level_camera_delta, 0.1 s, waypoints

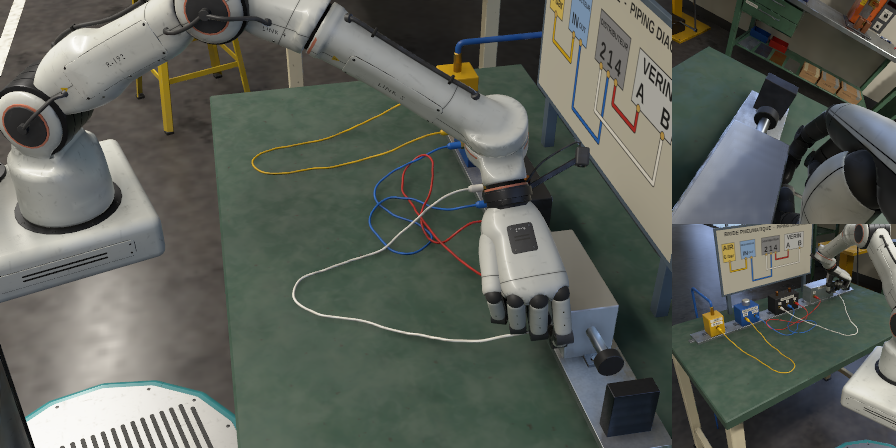R 259 886 958, 15 99 1, 6 0 -100, 0, tips 23 53 154, 30 79 156, 9 64 89, -15 61 79, -31 60 72. Base. Camera 1778, -2 58 81, 100 4 0

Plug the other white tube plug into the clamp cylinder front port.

R499501501500500500501t503514493i500485491m500500500r500500499l501499501 B500500500
